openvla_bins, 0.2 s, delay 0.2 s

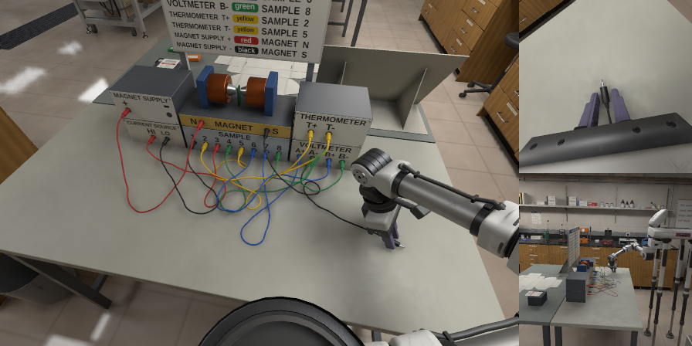R 328 164 633, 42 78 46, -56 62 -55, 23. Base. Head 12 49. Camera 599, 0 -66 -75

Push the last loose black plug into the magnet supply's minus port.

128 129 129 128 128 128 1 128 128 128 128 128
